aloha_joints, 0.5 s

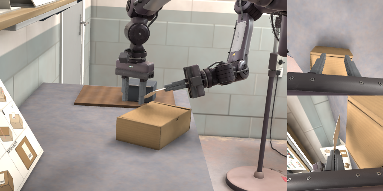R joints 78 25 -142 105 55 -37 -4, 499 37 1022, 76 60 -24, -34 5 -94, 0. L joints 101 40 -119 89 -68 8 49, 526 238 1022, 1 0 -100, 100 0 1, 47. Torso joints 870. Base. Camera -129 1478 1412, 43 -86 -26, -89 -46 5
[1.768, 0.697, -2.081, 1.555, -1.183, 0.148, 0.850, 0.42, 1.355, 0.431, -2.480, 1.825, 0.956, -0.651, -0.076, 0.00, 0.870, 0.000, 0.000, 0.000]

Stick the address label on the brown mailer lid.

[1.726, 0.599, -2.058, 1.529, -1.171, 0.135, 0.928, 0.42, 1.238, 0.461, -2.388, 1.776, 0.876, -0.475, -0.149, 0.00, 0.870, 0.000, 0.000, 0.000]
